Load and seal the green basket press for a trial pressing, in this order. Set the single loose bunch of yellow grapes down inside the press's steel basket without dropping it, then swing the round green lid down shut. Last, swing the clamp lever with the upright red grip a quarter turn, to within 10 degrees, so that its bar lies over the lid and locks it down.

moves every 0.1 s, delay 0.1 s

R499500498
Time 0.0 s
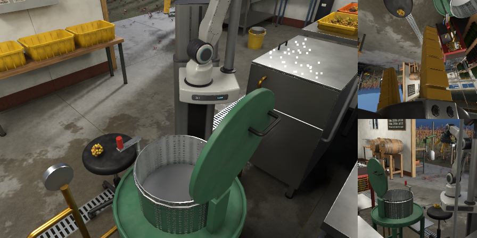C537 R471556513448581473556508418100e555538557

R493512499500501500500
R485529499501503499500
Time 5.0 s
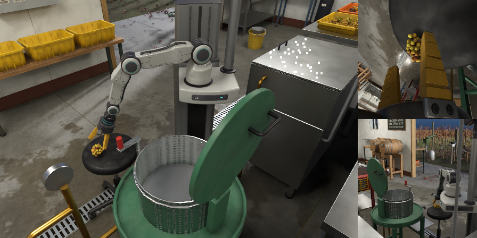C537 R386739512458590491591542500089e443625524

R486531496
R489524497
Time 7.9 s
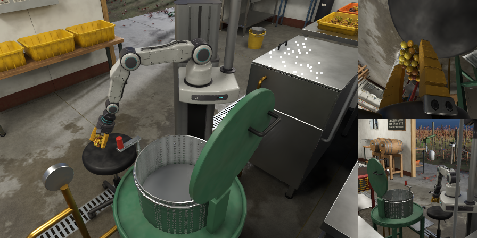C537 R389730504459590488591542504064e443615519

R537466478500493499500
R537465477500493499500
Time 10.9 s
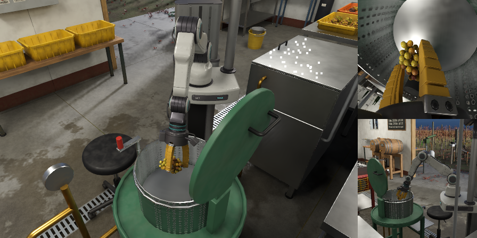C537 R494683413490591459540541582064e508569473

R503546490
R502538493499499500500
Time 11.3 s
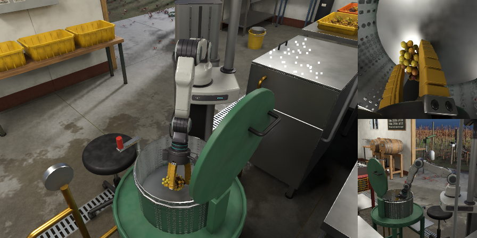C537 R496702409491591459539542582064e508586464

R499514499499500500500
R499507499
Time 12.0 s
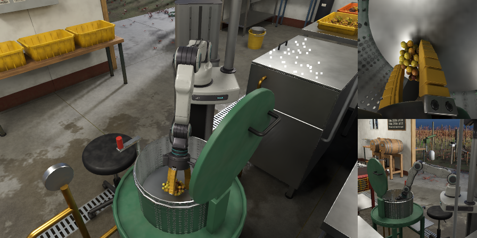C537 R496707408491590457538543582064e507592462

hold
R500501501500500500500
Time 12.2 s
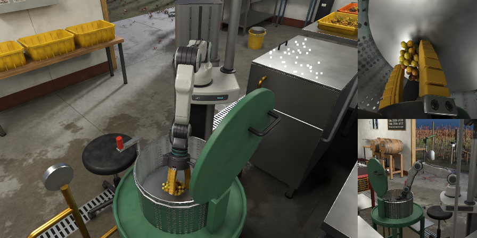C537 R496707408491590458538542582064e507592462

hold
hold
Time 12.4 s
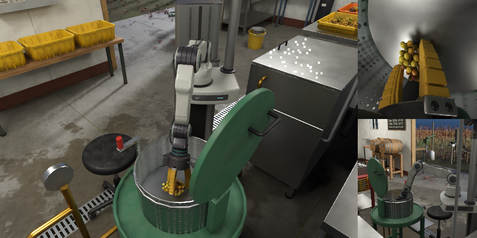C537 R496707408491590458538542582071e507592462

hold
hold
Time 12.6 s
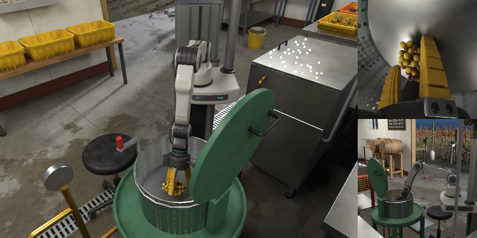C537 R496707408491590458538543582081e508592462

R500497501500500500506
R503482505
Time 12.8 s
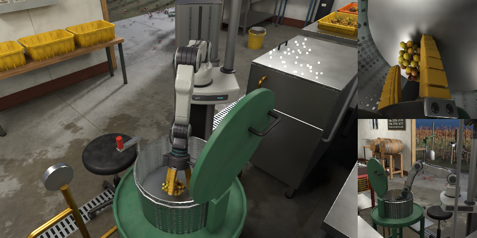C537 R496707408491590458538542582082e507592462

R506465509499499500513
R511453511499497501500
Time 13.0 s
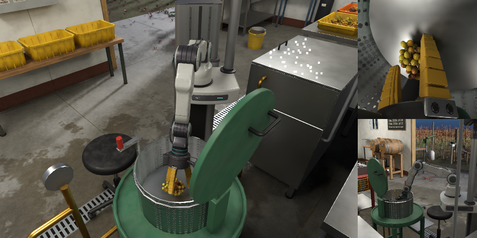C537 R496706408491590458538542582083e508589463

R515450511499494502508
R518450509500489504500
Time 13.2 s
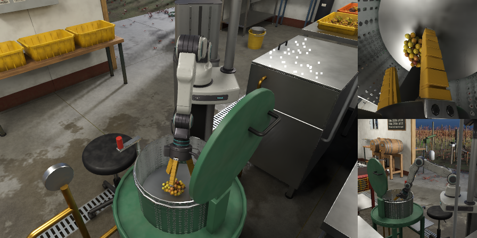C537 R498694411491590457537543582096e510580466

R519452507500485506500
R521453505500483507500
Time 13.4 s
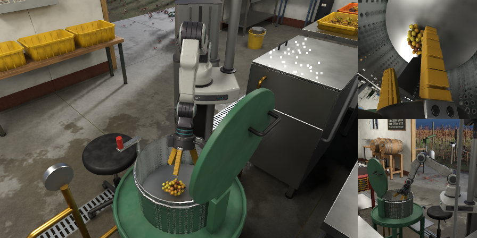C537 R502683413492589455529545585101e512570471

R522454504499482507500
R523455503499482507500
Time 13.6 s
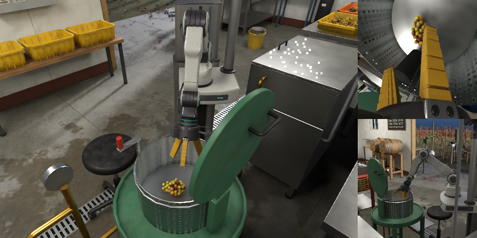C537 R505676414493589454519546587101e515562476

R523457503499483506500
R524458502499483506500
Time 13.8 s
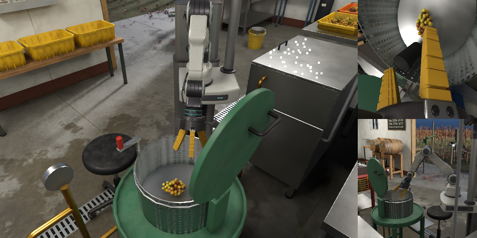C537 R510666415494588453505548588101e518555482

R525459501499483507500
R526459500498483507500
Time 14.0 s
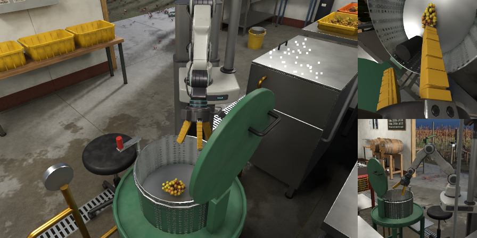C537 R516654416496587451488548587101e521550488

R526460500498483506500
R526461499498483507500
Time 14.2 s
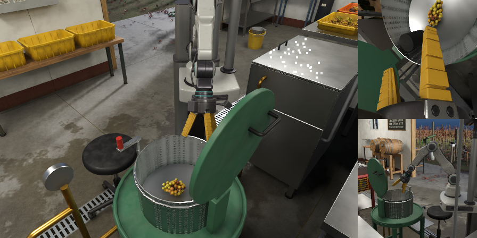C537 R520648416498587450478548585101e524546493

R527461498498483507500
R528462498497483507500
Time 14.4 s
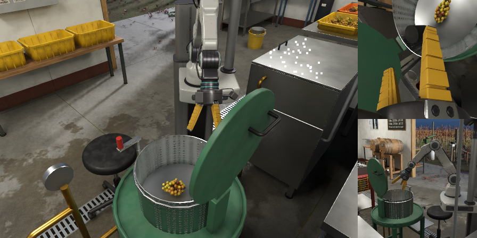C537 R527637416501585448462548579101e526542499

R528462497497483506500
R528463496497483507500
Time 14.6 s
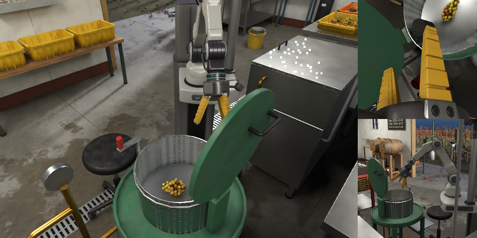C537 R533629416503584446449547572101e527540503

R528463496497483507500
R529464495496483506500
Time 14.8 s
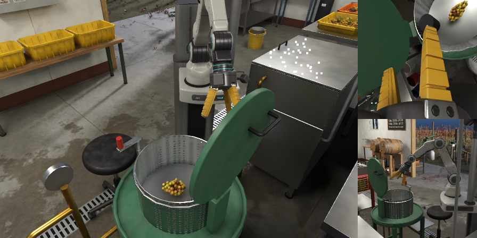C537 R537623415505584445441547566101e529538506

R529463493495483506500
R530464492495483507500
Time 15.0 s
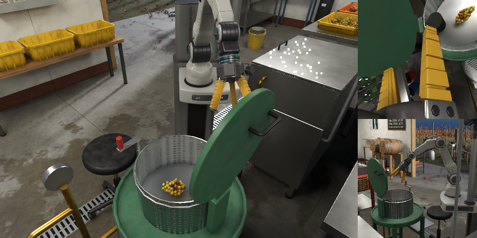C537 R543615414508583444431545557101e530537509

R530464491495484507500
R531465489495484507500
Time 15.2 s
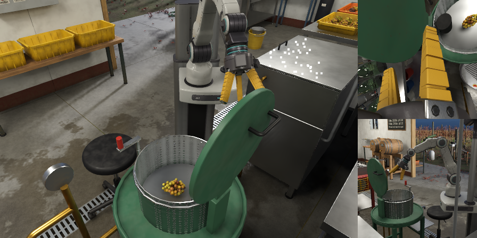C537 R551605412511581442420542543101e531537510

R531465487495484507500
R531465484494484507500
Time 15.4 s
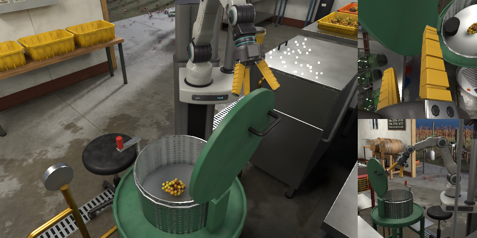C537 R557597410514579441413539531101e533537510

R531466482493484507500
R531468477492485507500
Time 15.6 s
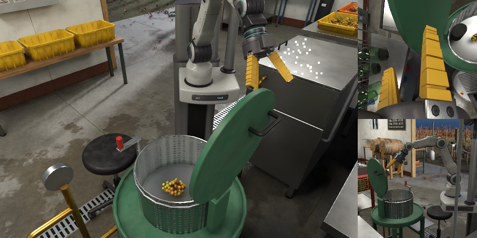C537 R564589407517578439408535519101e535538508

R530470472491486507500
R525476466491487506500
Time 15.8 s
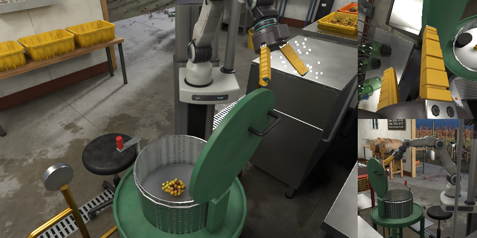C537 R571582402520575437405531506101e537541503

R519481462490489506500
R511490459490491506500
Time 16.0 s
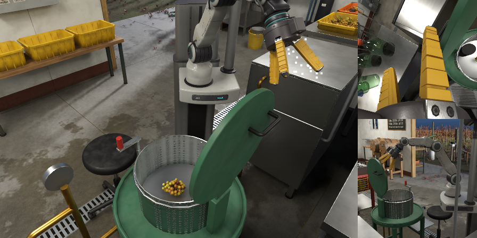C537 R577577396523572435403526495101e541545497

R502500457490493506500
R495507460492496505500
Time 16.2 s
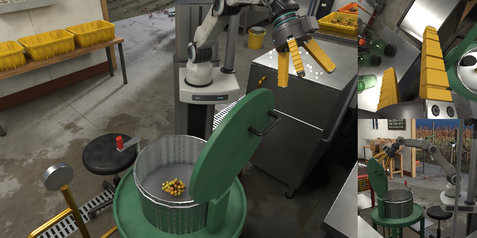C537 R580575387524569432403520486101e544552489

R490511469495499502500
R490510480497501500500
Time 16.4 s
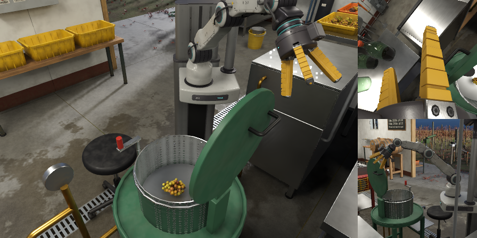C537 R579577378523566429403515482101e545560481

hold
R497500498
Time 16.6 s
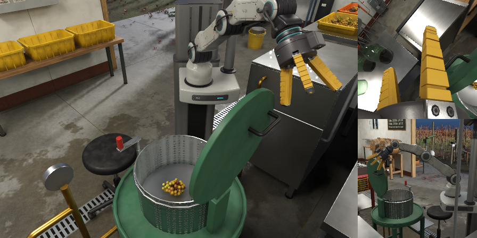C537 R577579374522565427403514482101e545564477

hold
hold
